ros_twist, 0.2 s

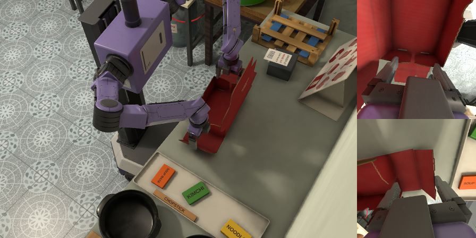R 435 -218 83, -1 6 -100, -3 -100 -6, 94. L 432 110 89, -1 -1 -100, -100 6 1, 93. Base. Camera 777 -924 1387, -29 48 -83, 89 45 -6

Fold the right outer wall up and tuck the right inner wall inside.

right_twist: {linear: {x: -0.007, y: -0.150, z: 0.028}, angular: {x: 0.27, y: -0.04, z: 0.00}}
right_gripper: {position: 0.082}
left_twist: {linear: {x: 0.000, y: 0.000, z: 0.000}, angular: {x: 0.00, y: 0.00, z: 0.00}}
left_gripper: {position: 0.094}
cmd_vel: {linear: {x: 0.000, y: 0.000}, angular: {z: 0.00}}
